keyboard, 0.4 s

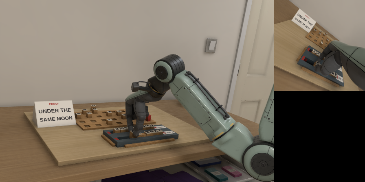R 30 337 921, 0 100 0, -47 0 88, 5, tips 20 38 148, 22 70 150, 8 54 76, -13 52 68. Camera 398, 3 22 98, 99 -12 0

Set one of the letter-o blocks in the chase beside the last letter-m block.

> d4 f6 w3 thumb -1 -10 2 index -2 11 3
